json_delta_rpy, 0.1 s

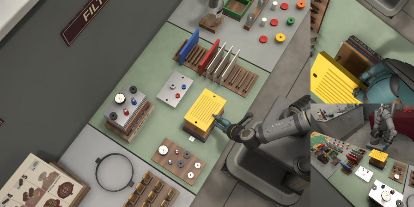R 363 217 938, 97 -20 -10, -10 1 -100, 6, tips 15 36 102, 19 55 107, 4 55 107. Base. Camera 220 682 2215, 28 -28 -92, -83 -56 -8

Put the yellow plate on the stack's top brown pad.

{"arm": {"position": {"x": -0.1, "y": 0.2, "z": -1.5}, "grip": 0.00}}
